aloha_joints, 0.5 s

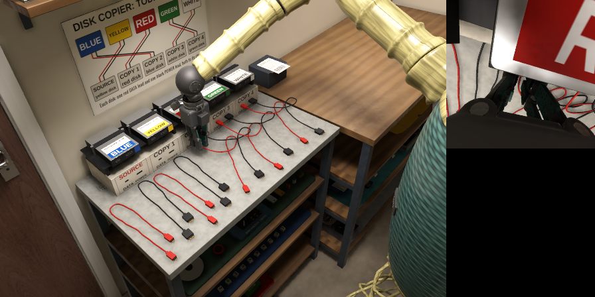R joints 119 37 42 98 -68 -60 69, 784 -245 52, 1 1 -100, -41 -91 -1, 14. Torso joints 580. Camera 310 626 861, 31 -69 -65, -93 -35 -7
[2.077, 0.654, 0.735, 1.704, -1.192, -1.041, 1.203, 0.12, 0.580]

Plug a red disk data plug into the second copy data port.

[2.067, 0.646, 0.736, 1.670, -1.177, -1.046, 1.184, 0.00, 0.580]
